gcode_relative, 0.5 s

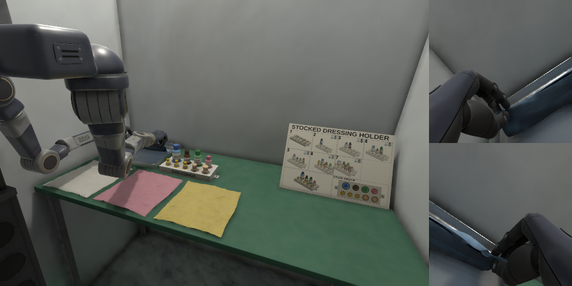R 706 37 71, 60 -1 -80, 80 0 60, 0, tips 15 33 123, 20 48 125, 3 46 124, -10 43 56, -22 42 51. L 701 249 70, 60 -1 -80, -80 0 -60, 0, tips 16 -41 122, 24 -57 125, 5 -55 124, -10 -43 56, -22 -42 51. Base. Camera -319 -621 541, 89 29 -36, 32 -95 3

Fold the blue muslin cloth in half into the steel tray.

T1 G91 G1 X-26.4 Y0.1 Z-19.5 A0.2 B-0.5 C0.0 S0.0
T2 G91 G1 X-25.8 Y-0.4 Z-20.0 A0.0 B-0.8 C0.0 S0.0
